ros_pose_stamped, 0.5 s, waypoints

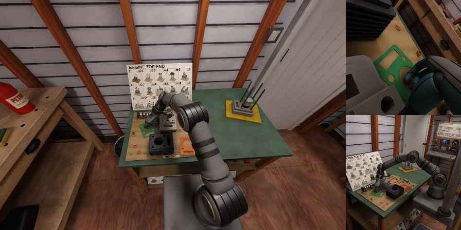R 483 256 5, 0 1 -100, -40 92 1, 16, tips 14 19 90, 14 59 91, 5 37 62. Base. Camera 17 154 656, 65 -4 -76, -6 -100 0
pose: {position: {x: 0.4827, y: 0.2560, z: 0.0053}, orientation: {x: 0.203, y: -0.979, z: -0.004, w: 0.000}}
gripper: {position: 0.0157}
thumb: {thumb_x: 0.0136, thumb_y: 0.0193, thumb_z: 0.0905}
index: {index_x: 0.0141, index_y: 0.0585, index_z: 0.0910}
middle: {middle_x: 0.0052, middle_y: 0.0367, middle_z: 0.0624}
base: {forward: 0.0000, left: 0.0000, turn_left: 0.000}

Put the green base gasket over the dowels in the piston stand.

pose: {position: {x: 0.4835, y: 0.2557, z: 0.0046}, orientation: {x: 0.207, y: -0.978, z: -0.009, w: -0.001}}
gripper: {position: 0.0071}
thumb: {thumb_x: 0.0148, thumb_y: 0.0243, thumb_z: 0.0904}
index: {index_x: 0.0148, index_y: 0.0512, index_z: 0.0913}
middle: {middle_x: 0.0052, middle_y: 0.0361, middle_z: 0.0624}
base: {forward: 0.0000, left: 0.0001, turn_left: 0.000}
